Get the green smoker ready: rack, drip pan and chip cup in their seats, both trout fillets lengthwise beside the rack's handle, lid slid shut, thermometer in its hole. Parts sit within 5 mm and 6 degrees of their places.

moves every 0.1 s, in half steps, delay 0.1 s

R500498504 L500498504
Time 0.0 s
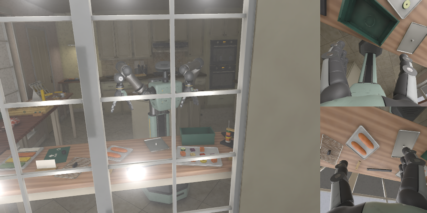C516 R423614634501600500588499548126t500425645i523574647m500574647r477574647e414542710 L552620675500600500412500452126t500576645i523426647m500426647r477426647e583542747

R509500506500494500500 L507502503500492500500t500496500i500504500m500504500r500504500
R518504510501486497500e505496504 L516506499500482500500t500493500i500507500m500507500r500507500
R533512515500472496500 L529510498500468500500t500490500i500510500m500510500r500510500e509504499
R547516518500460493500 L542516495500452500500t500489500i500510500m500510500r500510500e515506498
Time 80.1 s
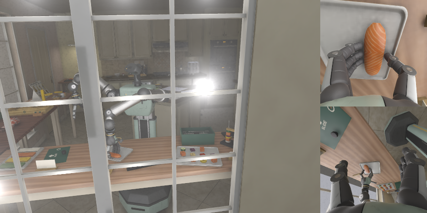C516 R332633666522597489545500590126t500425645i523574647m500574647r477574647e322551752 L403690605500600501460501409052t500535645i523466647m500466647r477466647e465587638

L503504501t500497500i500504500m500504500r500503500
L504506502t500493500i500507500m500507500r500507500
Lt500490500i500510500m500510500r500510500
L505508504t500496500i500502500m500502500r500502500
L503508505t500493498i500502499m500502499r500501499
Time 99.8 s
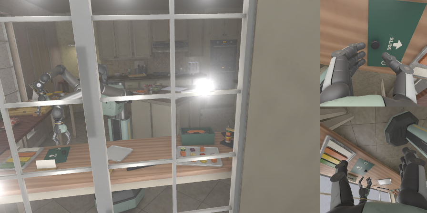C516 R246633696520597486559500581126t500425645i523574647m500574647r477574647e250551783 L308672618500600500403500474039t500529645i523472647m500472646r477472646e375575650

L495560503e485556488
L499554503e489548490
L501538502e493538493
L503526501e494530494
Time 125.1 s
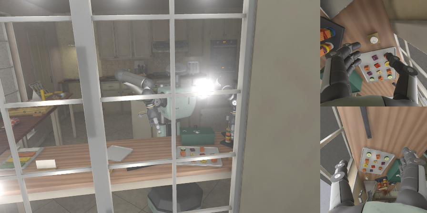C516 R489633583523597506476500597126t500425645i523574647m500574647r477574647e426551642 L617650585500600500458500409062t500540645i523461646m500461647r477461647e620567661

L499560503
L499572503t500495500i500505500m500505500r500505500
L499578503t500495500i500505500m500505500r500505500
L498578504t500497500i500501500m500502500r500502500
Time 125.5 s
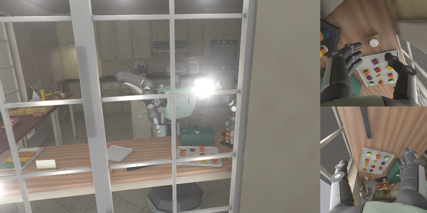C516 R489633583523597506476500597126t500425645i523574647m500574647r477574647e426551642 L616662584500600500458500409054t500536645i523466647m500465647r477465647e623573659

L499572506t500490498i500505499m500506499r500505499
L500564504t500498500i500502500m500502500r500502500
L502546503t500493498i500504499m500504499r500504499
L501530502t500502500i500500501m500500501r500500501
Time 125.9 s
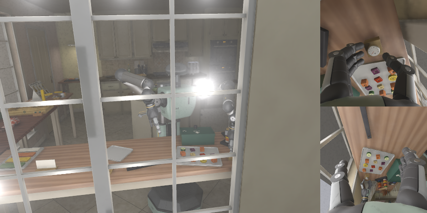C516 R489633583523597506476500597126t500425645i523574647m500574647r477574647e426551642 L616678585500600500458500409043t500530644i523470646m500470647r477470646e626582657

L499514503m500499500
Lt500503501m500499500
hold
hold
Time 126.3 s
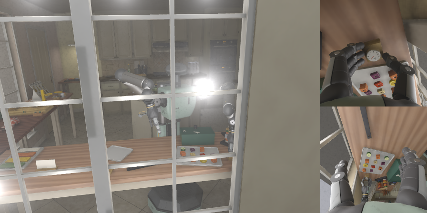C516 R489633583523597506476500597126t500425645i523574647m500574647r477574647e426551642 L616683585500600500458500409044t500531644i523470647m500469647r477469647e626585656

Lt500497500i500504499m500504500r500504499
Lt500495500i500506499m500505500r500506499
Li500506500
Lt500495500i500504500m500499500r500504500
Lt500498500i500501500m500501500r500501500
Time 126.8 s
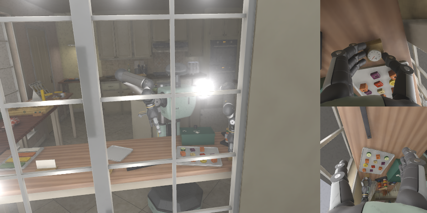C516 R489633583523597506476500597126t500425645i523574647m500574647r477574647e426551642 L616683585500600500458500409037t500528645i523475647m500473647r477474646e626584656

Lt500495499i500502500m500504500r500502500
Lt500495499r500502500
hold
Lt500495499i500502500m500505499r500503500
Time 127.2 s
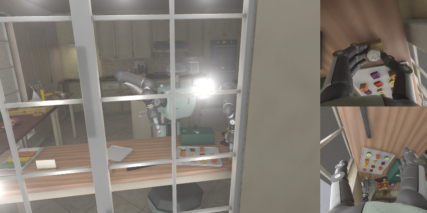C516 R489633583523597506476500597126t500425645i523574647m500574647r477574647e426551642 L616683585500600500458500409032t500525644i523477647m500475647r477477646e626584656

Lt500495499i500503499m500505499r500503499
Lt500495499i500503499
Lt500496499
Lt500498499i500501500m500504499
L502490503t500499500i500499501r500499501
L502472503t500500501m500503500
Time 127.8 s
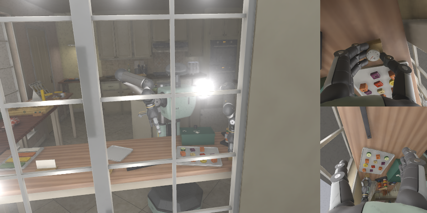C516 R489633583523597506476500597126t500425645i523574647m500574647r477574647e426551642 L616682585500600500458500409031t500523644i523480646m500475647r477480645e626584656

L499450506
L492428510i500499500r500499500
L478422525m500502499
L460428549t500499499
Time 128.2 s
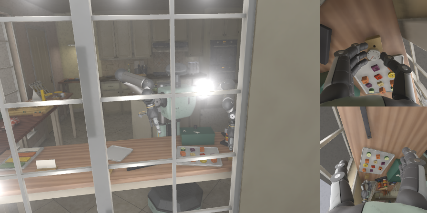C516 R489633583523597506476500597126t500425645i523574647m500574647r477574647e426551642 L615671586500600500458500409032t500525645i523478647m500476647r477478646e626579658

L445442567
L436458575
L433470577
L431472579e511472529
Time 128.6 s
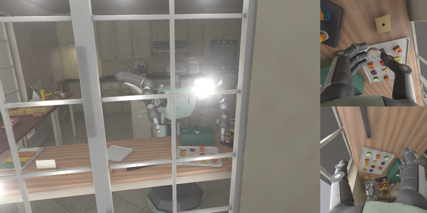C516 R489633583523597506476500597126t500425645i523574647m500574647r477574647e426551642 L602659600500600499458499409032t500525645i523478646m500476647r477478646e631569667

L431472579m500501500e505470527
L432470580e495460529
L433472577e490462525
L435472574
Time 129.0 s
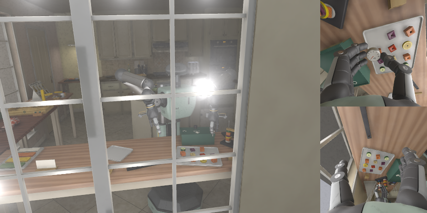C516 R489633583523597506476500597126t500425645i523574647m500574647r477574647e426551642 L587653617500600499458500409032t500525645i523478646m500475647r477478646e633561674

L450478560
L466484543
L479492527
L491496513
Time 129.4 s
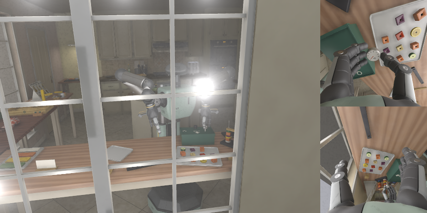C516 R489633583523597506476500597126t500425645i523574647m500574647r477574647e426551642 L577649629500600500458500409032t500525645i523478646m500475647r477478646e632557678

hold
hold
hold
B497499500
B487496500
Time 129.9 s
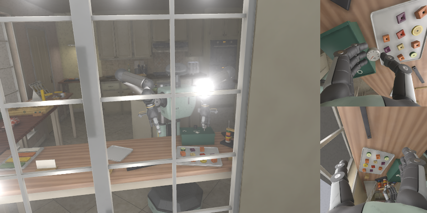C516 R489633583523597506476500597126t500425645i523574647m500574647r477574647e426551642 L576649630500600500458500409032t500525645i523478646m500475647r477478646e632557678

B473492500
B460488500
L493494511 B450485500
B445484500
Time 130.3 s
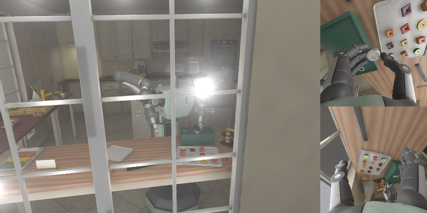C516 R483633590523597506476499597126t500425645i523574647m500574647r477574647e418551651 L570650637499600501458500409032t500525645i523478646m500475647r477478646e624556686

B444483500
L507504496500500500500 B446484500
B454486500
B464489500
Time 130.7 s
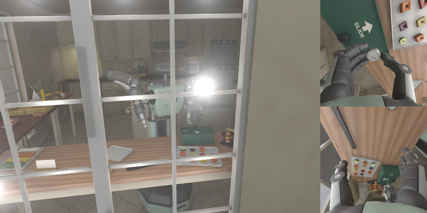C516 R463633610524597506476500597126t500425645i523574647m500574647r477574647e400551668 L550649656500600500458500409032t500525645i523478646m500475647r477478646e606557704

B476493500
B490497500
hold
hold
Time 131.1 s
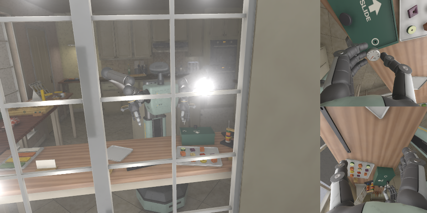C516 R455632618524597506476500597126t500425645i523574647m500574647r477574647e392550677 L542649665500600500458500409032t500525645i523478646m500475647r477478646e598557712

hold
hold
hold
hold
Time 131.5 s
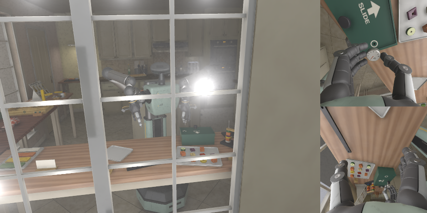C516 R456633617523597506476500597126t500425645i523574647m500574647r477574647e392551676 L543650663500600500458500409032t500525645i523478646m500475647r477478646e598557712

hold
hold
hold
L501510502
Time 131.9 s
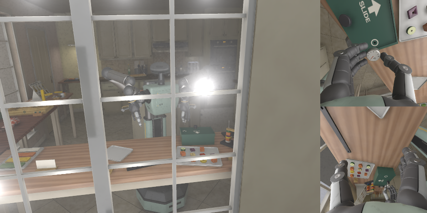C516 R456633617523597506476500597126t500425645i523574647m500574647r477574647e392551677 L543649664500600500458500409032t500525645i523478646m500475647r477478646e598557712

L498524501
L498530501502500499500
L500530500
L501532497502500499500
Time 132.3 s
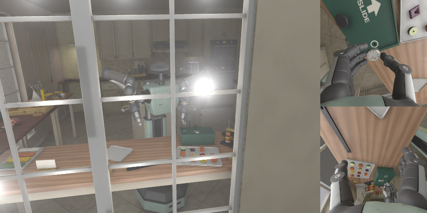C516 R456633617523597506476500597126t500425645i523574647m500574647r477574647e392551677 L542654664500600501458501409032t500525645i523478646m500475647r477478646e598559710

L502532499
L500530500
L501530502
L502530503
